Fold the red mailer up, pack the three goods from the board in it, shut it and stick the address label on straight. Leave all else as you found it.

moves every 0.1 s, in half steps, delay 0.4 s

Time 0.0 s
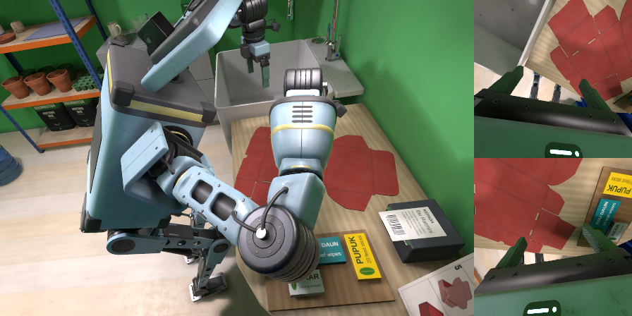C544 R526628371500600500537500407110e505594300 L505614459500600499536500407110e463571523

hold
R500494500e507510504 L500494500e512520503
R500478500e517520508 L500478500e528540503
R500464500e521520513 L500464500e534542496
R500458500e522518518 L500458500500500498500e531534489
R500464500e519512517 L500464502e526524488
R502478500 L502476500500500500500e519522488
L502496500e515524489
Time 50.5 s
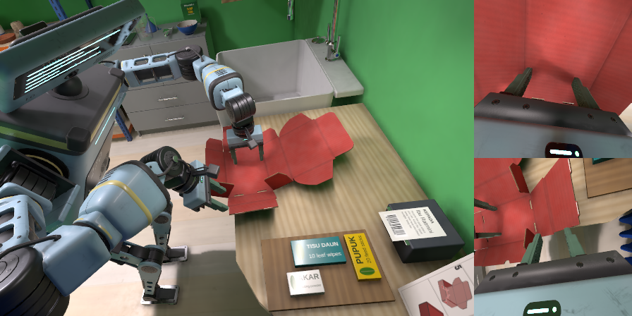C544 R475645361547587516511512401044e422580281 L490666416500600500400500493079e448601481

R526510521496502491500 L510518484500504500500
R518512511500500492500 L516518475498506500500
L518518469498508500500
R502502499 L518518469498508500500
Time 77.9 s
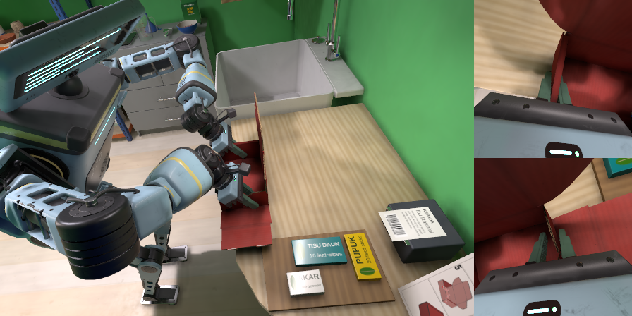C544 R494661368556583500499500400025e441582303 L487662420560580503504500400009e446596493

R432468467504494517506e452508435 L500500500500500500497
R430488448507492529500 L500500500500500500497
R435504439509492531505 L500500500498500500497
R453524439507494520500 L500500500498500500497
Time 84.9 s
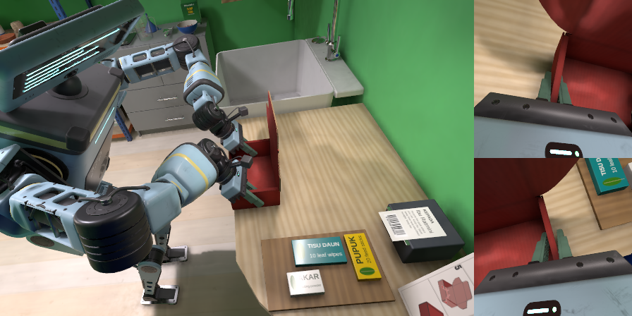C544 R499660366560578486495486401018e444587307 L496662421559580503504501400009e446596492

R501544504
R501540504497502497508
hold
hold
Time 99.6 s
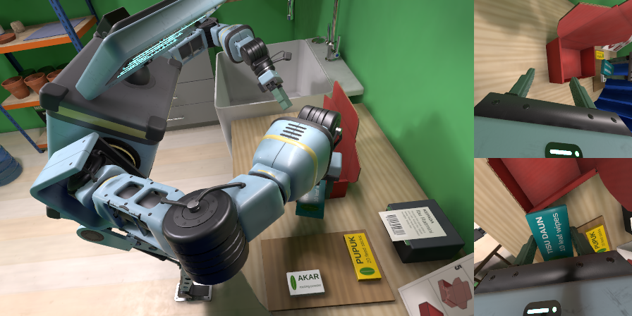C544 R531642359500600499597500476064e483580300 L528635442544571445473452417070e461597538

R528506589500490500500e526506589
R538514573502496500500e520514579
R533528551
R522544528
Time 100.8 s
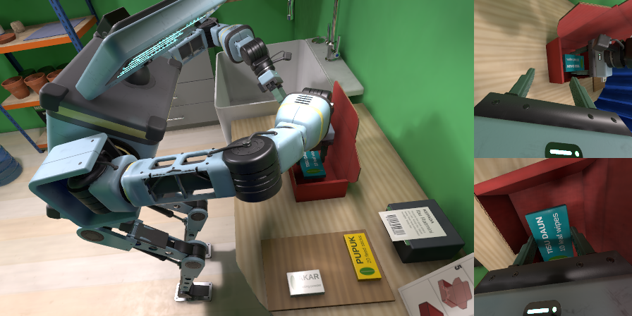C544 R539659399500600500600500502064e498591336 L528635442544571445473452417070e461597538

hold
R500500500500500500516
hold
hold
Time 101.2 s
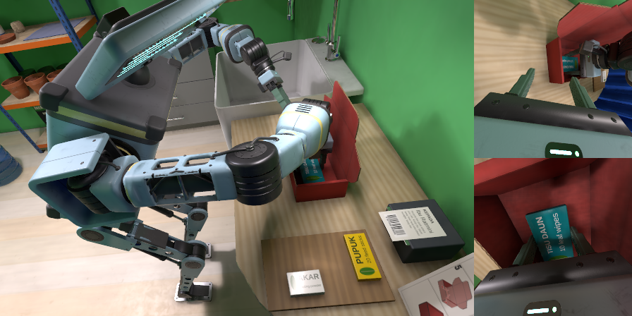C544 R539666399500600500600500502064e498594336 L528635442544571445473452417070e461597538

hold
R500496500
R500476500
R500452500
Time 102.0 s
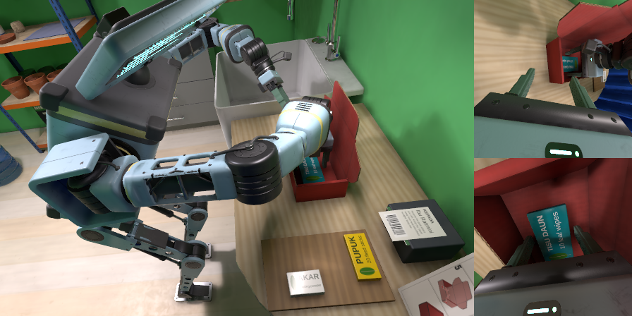C544 R539662399500600500600500502080e498593336 L528635442544571445473452417070e461597538

R472468456
R462482435
R467492416
R481496403e470496410
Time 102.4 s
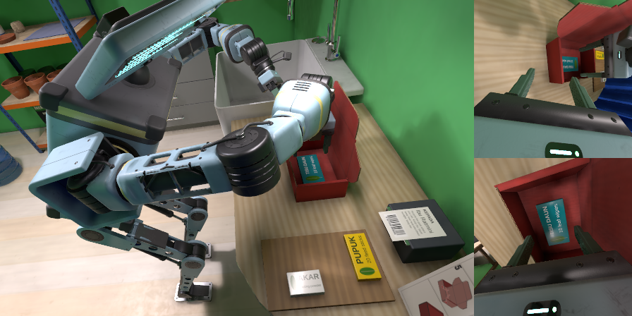C544 R538646398500600500600500502080e496584334 L528635443544571445473452417070e461597538

R494498398e467494418
R501500395
R509500395
R515502397
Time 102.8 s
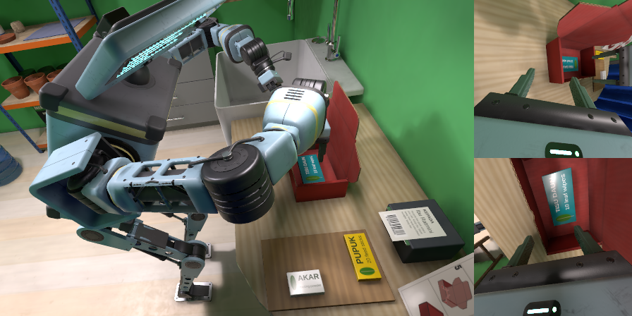C544 R531642383500600500600500501080e492580320 L528635442544571445473452417070e461597538

R530500402e471510452
R545500408498500500497e480504471
R556500415e491506485
R562502416500498500500e498510493
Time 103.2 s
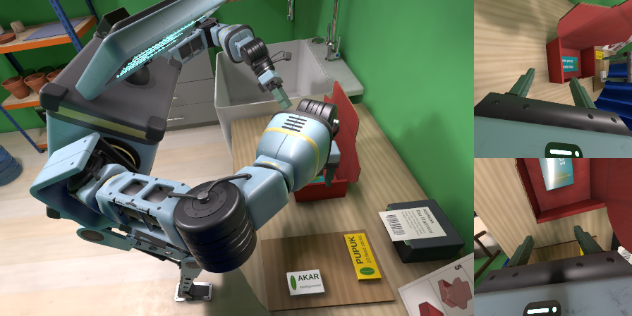C544 R532642360500600500600500502080e484581302 L528635442544571445473452417070e461597538

R563504419
R562502423500500498497
R551502436
R536502455
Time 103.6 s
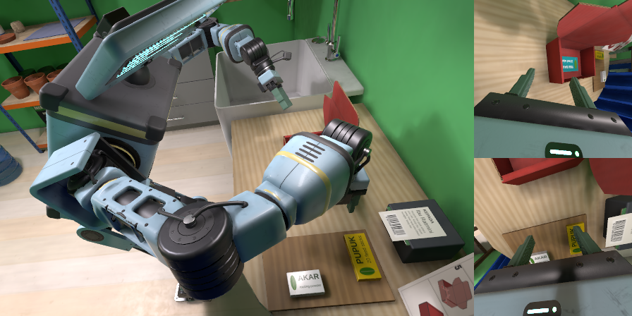C544 R541642340500600500600500502077e480583295 L528635443544571445473452417070e461597538

R518500478
hold
hold
hold
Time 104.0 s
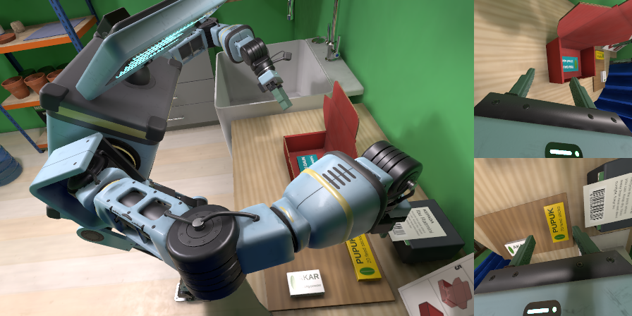C544 R553643324500600501600500502074e481586295 L528635442544571445473452417070e461597538

hold
R501516496
R500532492500502500497
R501550488e501518496
R501560488500502500500e501518496
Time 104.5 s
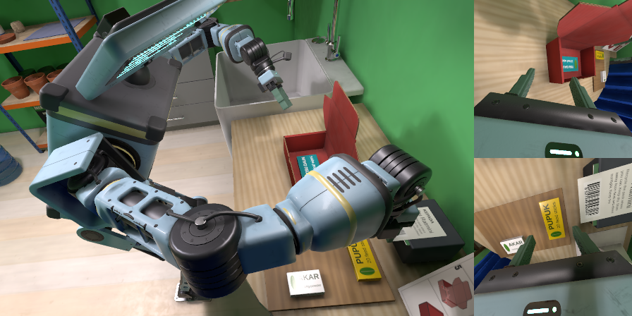C544 R554643323500600500600500502074e482587296 L528635442544571445473452417070e461597538

R500564492
R500556498
R500548500
R500534500
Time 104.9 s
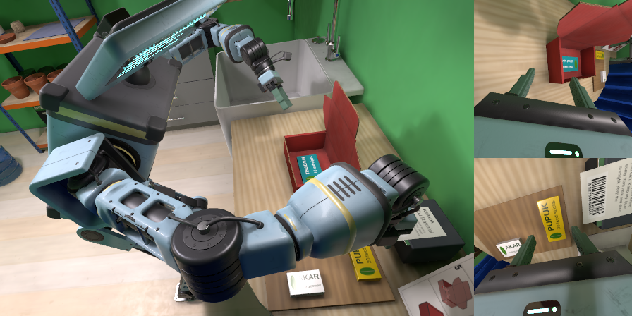C544 R554649321500600500600500502071e482589295 L528635442544571445473452417070e461597538

R500518500
hold
hold
R500500500500500500497
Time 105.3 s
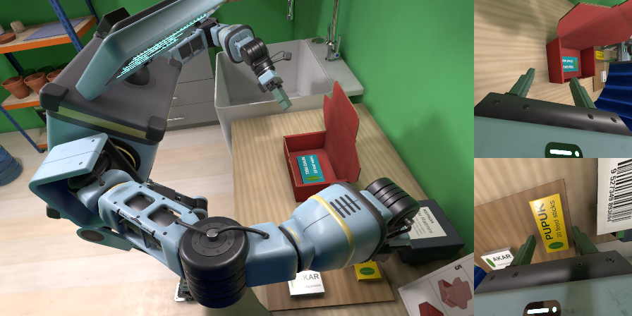C544 R554661320500600500600500501071e482594295 L528635442544571445473452417070e461597538

hold
R500500500
R500500500500500500497
hold
R500500500500500500497
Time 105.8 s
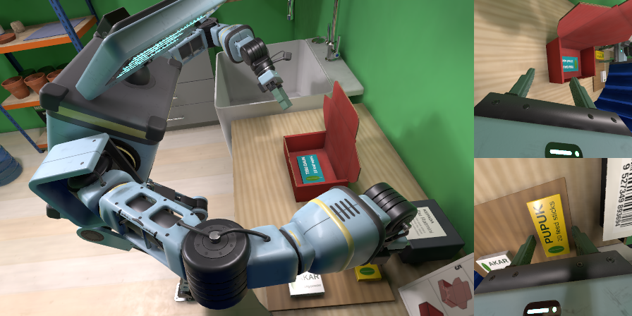C544 R554664320500600500600500501070e483595295 L528635442544571445473452417070e461597538

hold
R500500500500500500497
hold
R500500500500500500497
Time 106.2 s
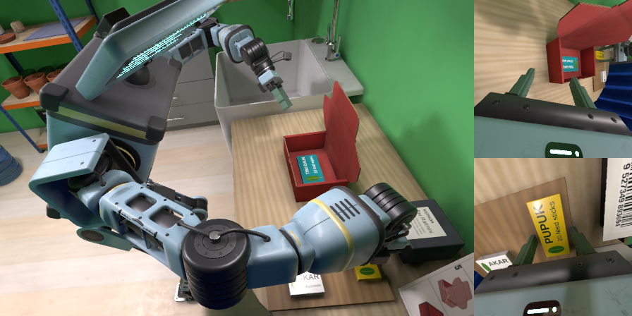C544 R554664320500600500600500501065e483595295 L528635442544571445473452417070e461597538

hold
R500500500500500500497
hold
R500500500500500500497
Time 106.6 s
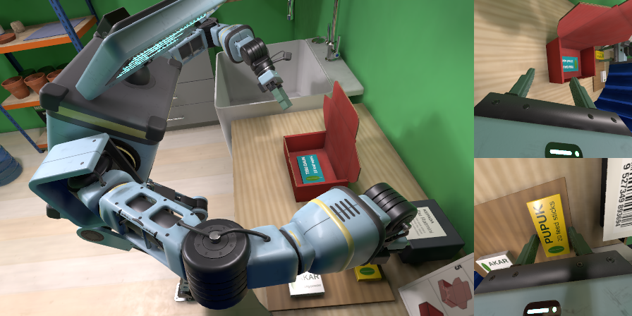C544 R554664320500600500600500501059e483595295 L528635442544571445473452417070e461597538

hold
R500500500500500500497
hold
hold
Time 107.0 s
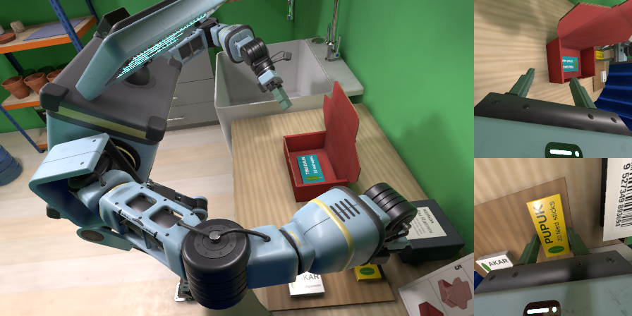C544 R554664320500600500600500501053e483595295 L528635442544571445473452417070e461597538

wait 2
R500476500
R498450501
R497428503e495464497
R492420508e492460498
R479428526e493466496
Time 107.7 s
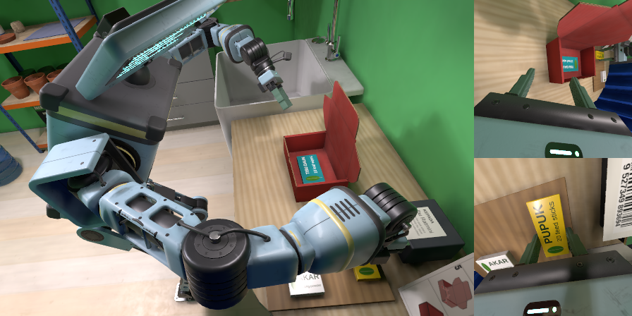C544 R554663320500600500600500501049e483595295 L528635442544571445473452417070e461597538

R464448545e486472490
R449468564e488476491
R440484576
R437498581
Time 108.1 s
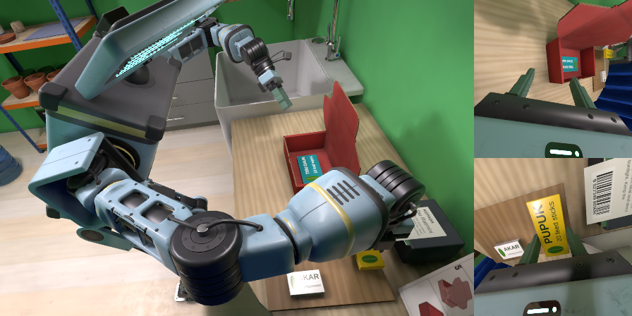C544 R553648322500600500600500501049e481589295 L528635442544571445473452417070e461597538

R438498586
R447500590e513486522
R458500597500498502500e523482539
R472500598
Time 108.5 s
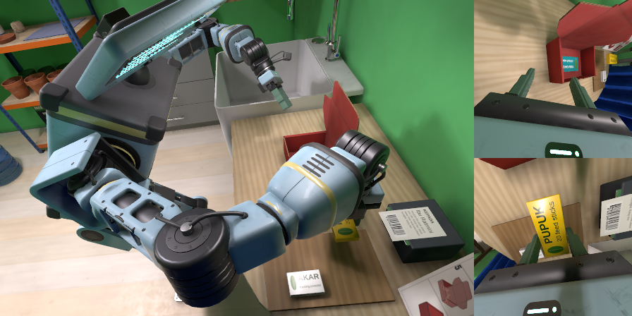C544 R542642336500600500600500501049e479584293 L528635442544571445473452417070e461597538

R485502603500500500500
R493500605
R499500605e536494579
R514504602e534496587
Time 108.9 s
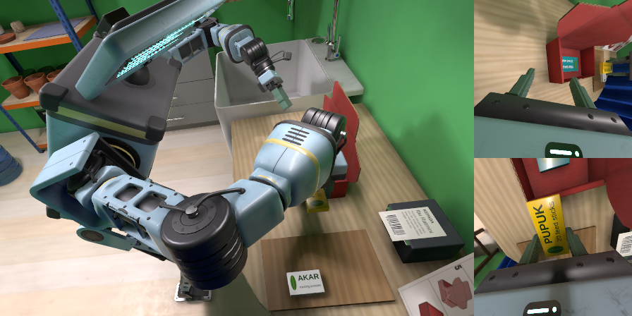C544 R532642356500600500600500502049e481581297 L528635442544571445473452417070e461597538

R531506592e533504592
R538514573e526512580
R535524552
R522542528
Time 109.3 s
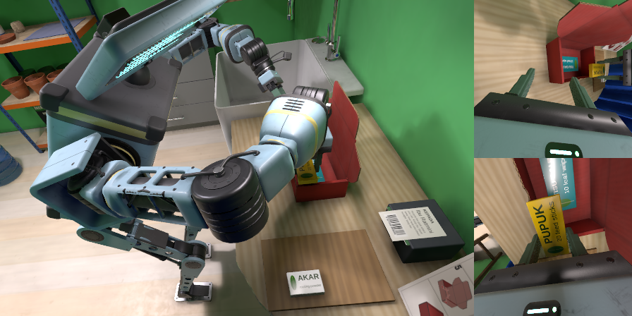C544 R531642379500600500600500501049e489580312 L528635442544571445473452417070e461597538

R511560513
R503564503
R500556500
R500542500e503518503
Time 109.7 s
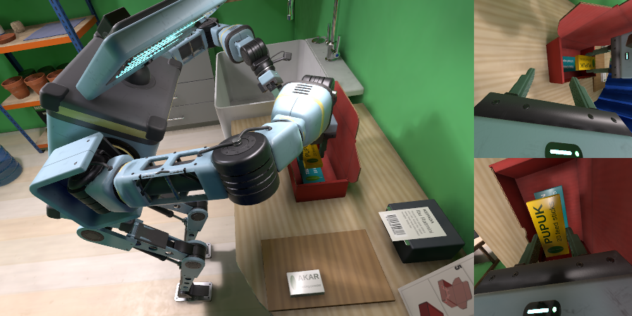C544 R539646393500600499600500501049e495582329 L528635443544571445473452417070e461597538

R500526500e501508502
R500510500e500502500
hold
hold
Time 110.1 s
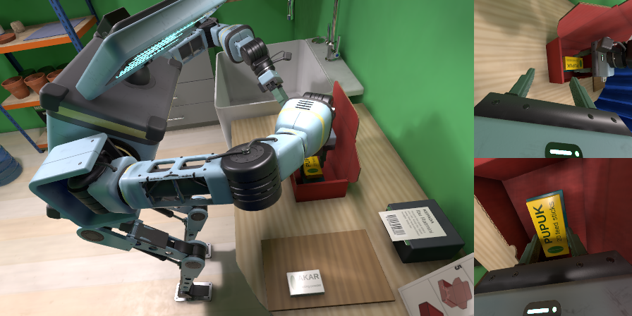C544 R539659394500600500600500501049e497590331 L528635442544571445473452417070e461597538

hold
R500500500500500500516
hold
hold
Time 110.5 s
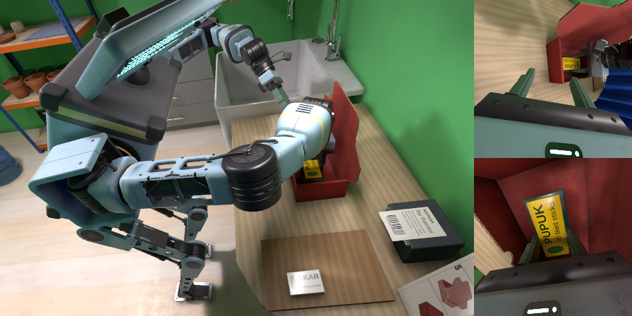C544 R539662394500600500600500501049e497591332 L528635442544571445473452417070e461597538

hold
R500496500
R500476500
R500450500
R499430498
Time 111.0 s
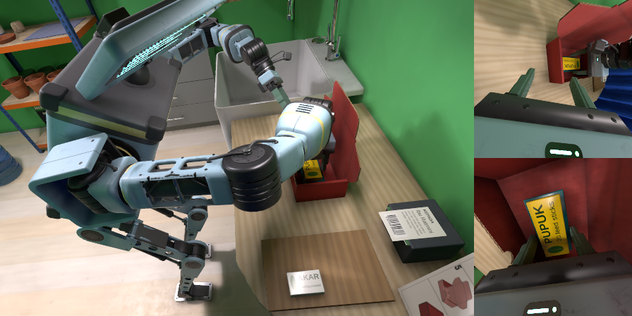C544 R539662394500600500600500501065e497591331 L528635442544571445473452417070e461597538

R496424493e492460492
R484440480e486458474
R471462460
R465480434
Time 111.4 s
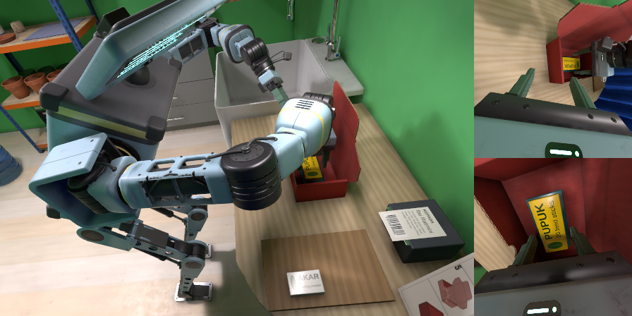C544 R539656394501600500600499501065e497589331 L528635442544571445473452417070e461597538

R464490411
R478496398
R492498391e461500414
R500500391500506502500e459502422
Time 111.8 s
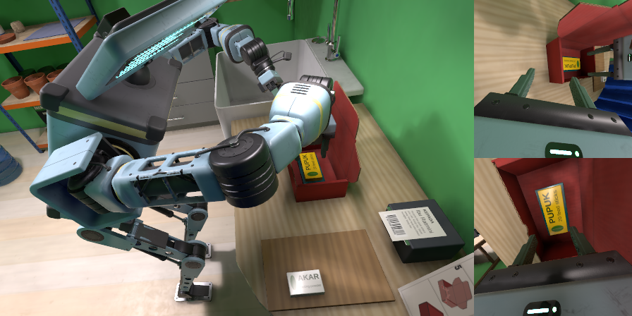C544 R536644389501600500600499501065e494581325 L528635443544571445473452417070e461597538

R499500393500516502500e458506428
R495502402500534500500e455502433
R490502415498550500503e458502444
R487500429498558500500e462504454
